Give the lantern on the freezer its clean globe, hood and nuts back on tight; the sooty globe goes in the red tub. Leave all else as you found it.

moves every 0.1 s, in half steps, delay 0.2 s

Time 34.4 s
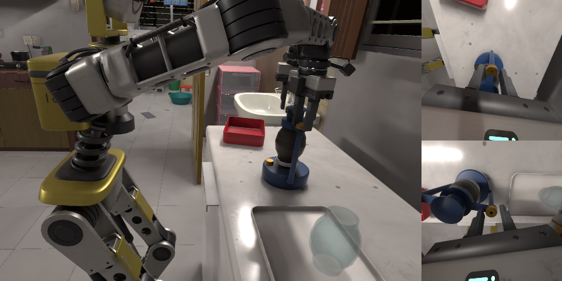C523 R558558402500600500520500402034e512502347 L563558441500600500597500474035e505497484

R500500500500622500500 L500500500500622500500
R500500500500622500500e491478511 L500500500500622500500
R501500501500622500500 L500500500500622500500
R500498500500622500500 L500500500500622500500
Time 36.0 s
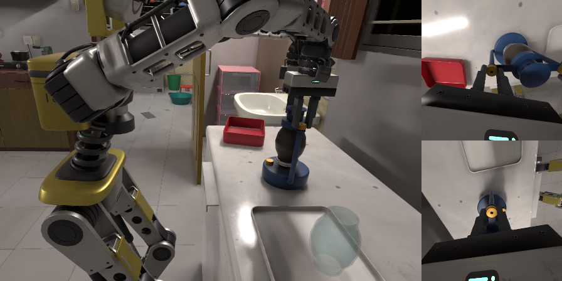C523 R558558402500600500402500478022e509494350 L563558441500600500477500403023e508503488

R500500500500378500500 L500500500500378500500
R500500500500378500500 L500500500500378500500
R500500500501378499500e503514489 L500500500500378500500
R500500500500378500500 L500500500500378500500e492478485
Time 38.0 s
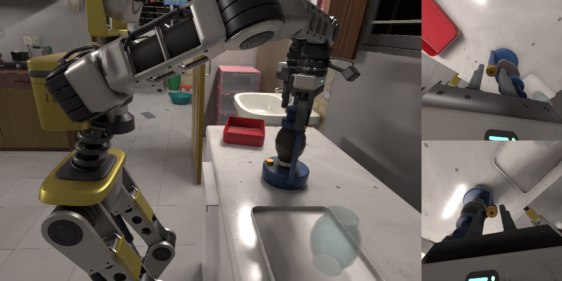C523 R559558402500600500428500431034e511497349 L563558441500600500529500404034e507501487

R499498501500622500500 L500500500499622499500
R500500500500618500500 L500500500500618500500
R501500499500598500500 L500500500500598500500
R500500500500566500466 L500500500500566500466
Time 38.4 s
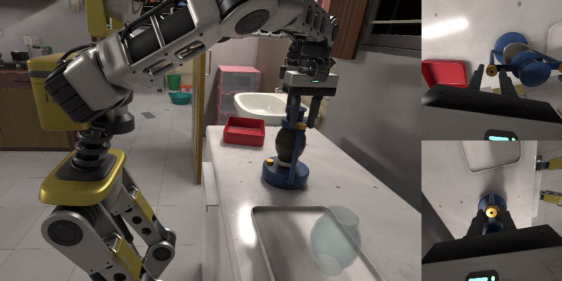C523 R558558402500600500400500502034e509493351 L563558441500600500453500412034e508504488

R500500500500514500500 L500500500500512500500
R500500500500462500500 L500500500500462500500e497488494
R500500500500418500500 L500500500500418500500
R499500501500390500500 L500500500500392500500
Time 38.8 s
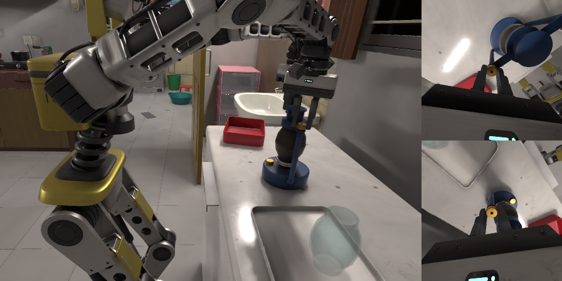C523 R558558402500600500410500544023e508492352 L563558441500600500421500438022e508505488

R499500501500380500500 L500500500500380500500
R499500501500378500500e508516491 L500500500500378500500
R499500501500378500500 L500500500500378500500
R499500501500378500500 L500500500500378500500
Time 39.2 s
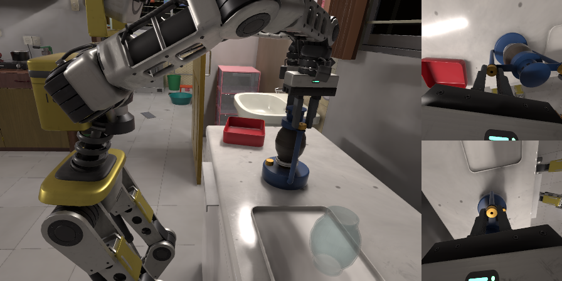C523 R559558402500600500403500478023e510495350 L563558441500600500477500403022e507503488

R499500501500378500500 L500500500500378500500
R500500500500378500500 L500500500500378500500e492480488
R500500500500378500500 L500500500500378500500
R500500500500378500500 L500502500500378500500
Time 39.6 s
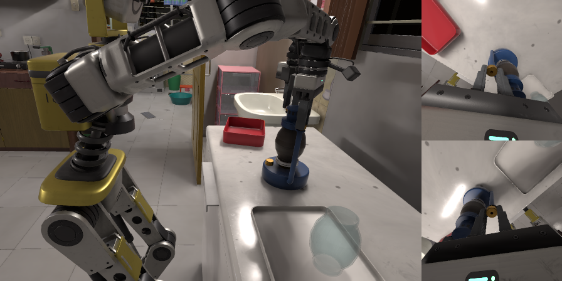C523 R559558402500600500456500410023e511499348 L563558441500600500561500421022e506500486

R500500500500378500500e505514493 L500502500500378500500
R499500499500382500500 L500502500500382500500
R499500499500402500500 L500502500500402500500
R499500499500428500500 L500502500500428500500
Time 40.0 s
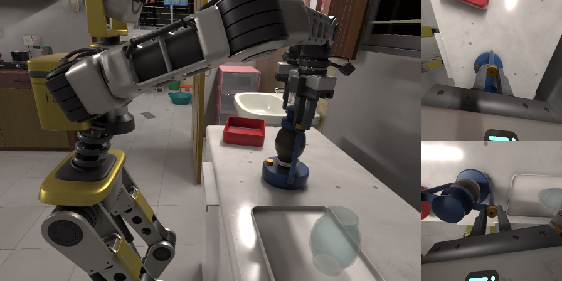C523 R559558402500600500553500415023e513504346 L563558441500600500600500509022e505495483

R499500499500462500500 L500502500500462500500
hold
R500500497500498500500 L500502500500498500500
hold
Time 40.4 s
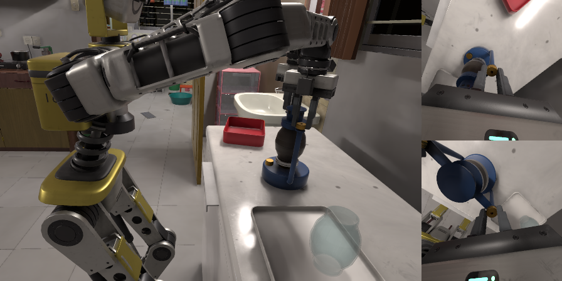C523 R558558402500600500584500445023e514505346 L563558441500600500586500551022e504494482

hold
R500500497500526500511 L500502500500526500512
R500500497500556500500 L500502500500556500500
R500500500500586500500e494484505 L500500500500586500500
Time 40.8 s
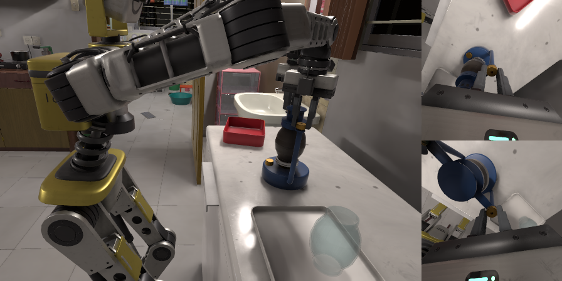C523 R558558402500600500583500445023e514505346 L563558441500600500587500550025e504494482

R500500500500608500500 L500498500500608500500
R500500503500620500500 L499498501500618500500
R500500500500622500500 L500500500500620500500e505510509
R500500500500620500500 L500500500500622500500
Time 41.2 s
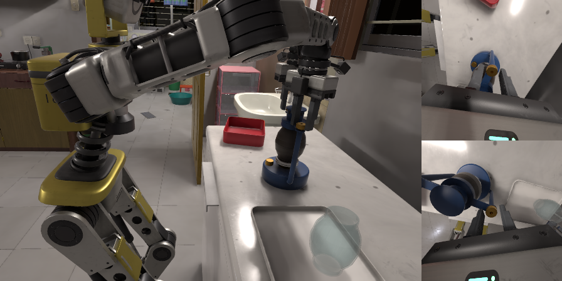C523 R558558402500600500531500405034e512502347 L563558441500600500599500485034e505497485

R500500500500620500500 L500500500500622500500
R500500500500622500500 L500500500500622500500
R500500500500622500500e489476512 L500500500500620500500
R500500500501620501500 L500500500500620500500
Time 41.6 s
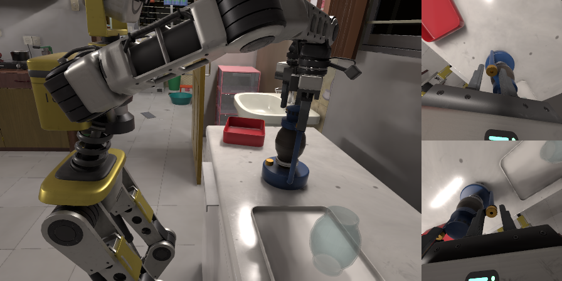C523 R558558402500600500446500416034e511498348 L563558441500600500551500414034e507500486

R499500501501620501500 L500500500500622500500
R500500500500622500500 L500500500500622500500
R500500500500618500500 L500500500500616500500e503510506
R500500500500596500500 L500502500500596500500
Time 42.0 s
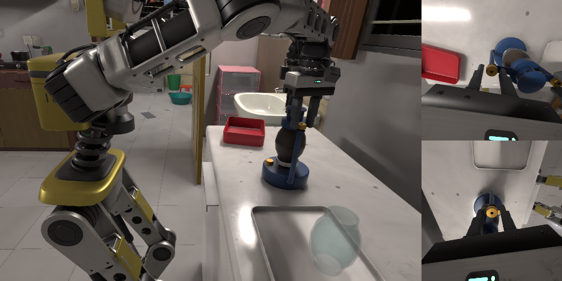C523 R558558402500600500402500478034e509495350 L563558441500600500475500403034e508503488

R500500500500566500466 L500500500500566500466
R500500500500514500500 L500500500500514500500
R500500500500462500500 L500500500500462500500
R500500500500418500500 L500500500500418500500
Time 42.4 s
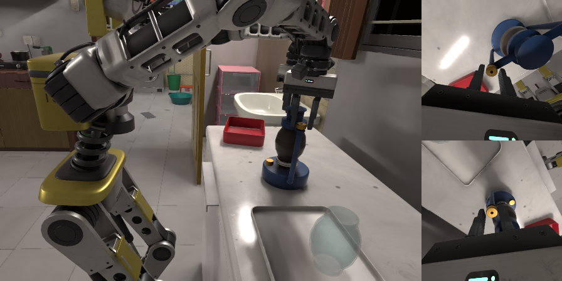C523 R558558402500600500411500546024e508491352 L563558441500600500419500441023e508505489

R500500500500392500500 L500500500500392500500e495484494
R500500500500380500500 L500500500500382500500
R500500500500378500500 L500500500500380500500
R500500500500380500500e507516493 L500500500500378500500
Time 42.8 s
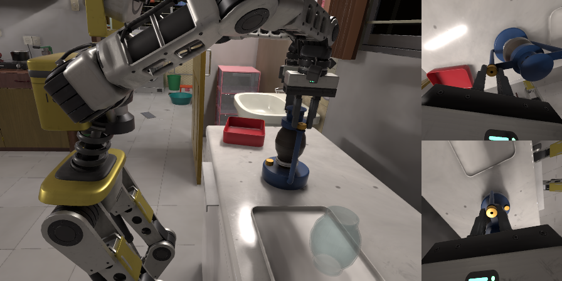C523 R558558402500600500400500498024e509494350 L563558441500600500457500410023e508503488

R500500500500380500500 L500500500500378500500
R500500500500378500500 L500500500500378500500
R500500500500378500500 L500500500500378500500e492480491
R500500500500380500500 L500500500500378500500
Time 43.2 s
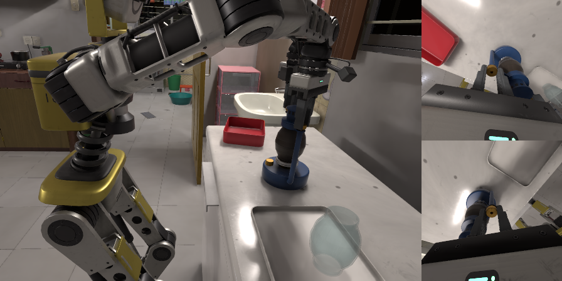C523 R558558402500600500438500421024e511498348 L563558441500600500543500410023e507501486

R500500500500380500500 L500500500500380500500
R500498500501378499500 L500500500500380500500
R500498500501382499500 L500498500500382500500
R500496500500404500500 L500496500500402500500
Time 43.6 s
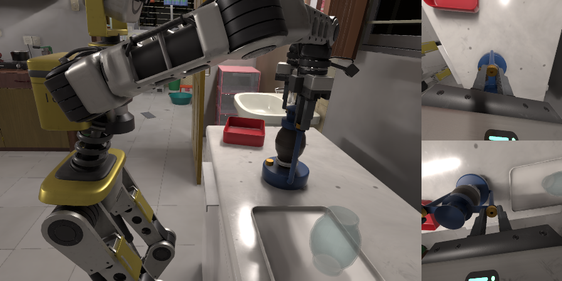C523 R558558402500600500522500403024e513502347 L563558441500600500597500477023e505497484

R500494500500430500500e500498503 L500494500500430500500
R500494500500462500500 L500494500500462500500
hold
R500500500500498500500
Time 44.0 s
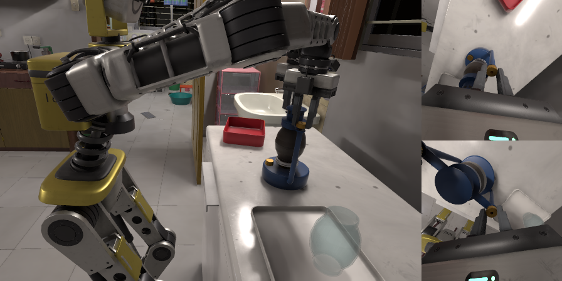C523 R559557402500600500583500444024e513504346 L563557441500600500587500549023e504494482

hold
hold
R500490500 L500490500
R497480500500502500500 L500480503
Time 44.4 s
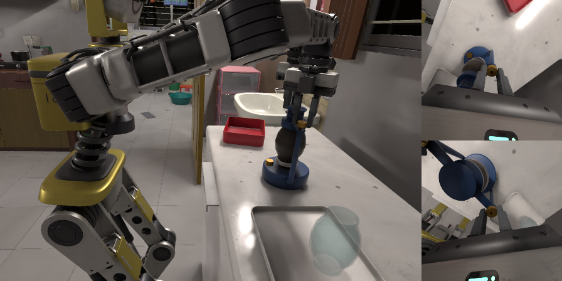C523 R559557402500600500584500446024e513504346 L563557441500600500586500551023e504494482

R489476497500510500500 L502474511
R478482493500520500500 L506480524500502500500
R462504488500534500500 L510500542500504500500
R447530483500546500500 L515526559500506500500
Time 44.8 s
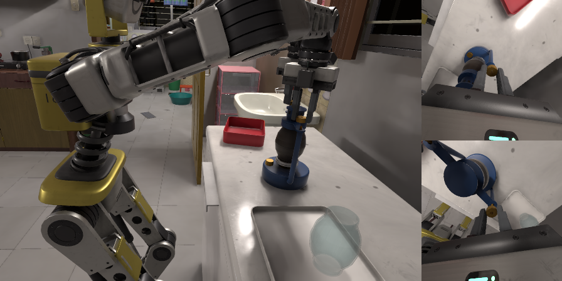C523 R556553401500600500580500439024e512502344 L563553444500600499586500550023e503493483

R432552475500552500500 L520552573500506500500
R422566473500552500500 L521568580500506500500
R426586475500552503500 L517588570501506499500
R439600480500554503500 L513604553501506499500e514554536
